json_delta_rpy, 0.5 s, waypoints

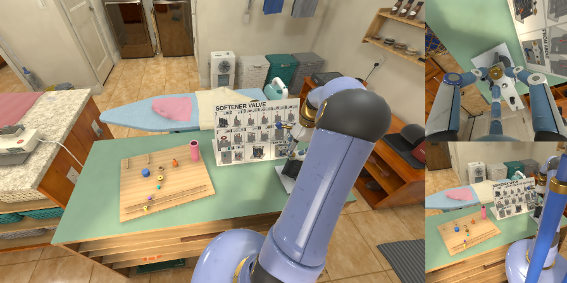R 472 -260 176, -1 0 -100, 58 -81 -1, 37, tips 0 -27 147, 23 13 147, -23 13 146. Base. Camera 20 140 750, 69 -9 -72, -13 -99 0

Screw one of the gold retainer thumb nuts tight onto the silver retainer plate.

{"arm": {"position": {"x": 0.1, "y": 0.0, "z": -14.4}, "thumb": {"thumb_x": 0.0, "thumb_y": -0.1, "thumb_z": 0.0}, "index": {"index_x": -0.1, "index_y": 0.5, "index_z": -0.1}, "middle": {"middle_x": -0.1, "middle_y": 0.0, "middle_z": 0.0}}}
